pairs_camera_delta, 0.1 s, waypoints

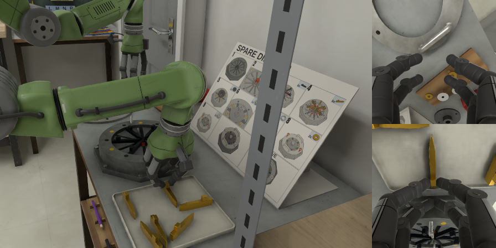R -50 117 735, -18 74 65, -90 14 -40, 6, tips 19 -11 146, 18 11 147, -18 7 147, -18 -7 147. L -176 -157 1106, -6 89 44, 23 -42 88, 34, tips 18 25 147, 18 -25 147, -18 -25 147, -18 25 147. Base. Camera 472, 6 -89 -44

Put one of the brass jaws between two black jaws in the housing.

R: position x=+1 y=+0 z=+0 rotation rx=-0.3 ry=-0.6 rz=-0.6 grip=-6 thumb thumb_x=+0 thumb_y=+25 thumb_z=-13 index index_x=+0 index_y=-34 index_z=-20 middle middle_x=+0 middle_y=-29 middle_z=-20 ring ring_x=+0 ring_y=+29 ring_z=-20 | L: position x=+0 y=+0 z=+0 rotation rx=+0.1 ry=-0.4 rz=-0.1 grip=-1 thumb thumb_x=+0 thumb_y=+0 thumb_z=+0 index index_x=+0 index_y=+0 index_z=+0 middle middle_x=+0 middle_y=+0 middle_z=+0 ring ring_x=+0 ring_y=+0 ring_z=+0 | base forward=+0 left=+0 turn_left=+0.0
